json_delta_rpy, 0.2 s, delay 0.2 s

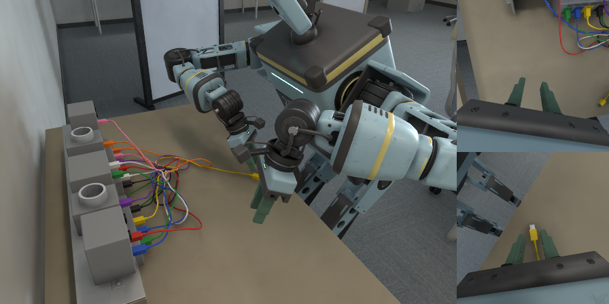R 273 15 55, -31 32 -90, 72 70 0, 32. L 447 353 198, 28 -11 -95, -35 -94 1, 32. Base. Camera 720 829 680, -34 -78 -53, -91 40 0

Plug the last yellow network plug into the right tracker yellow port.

{"right": {"position": {"x": 0.0, "y": -0.2, "z": -14.3}, "rotation": {"roll": 0.1, "pitch": 0.1, "yaw": -0.3}}}
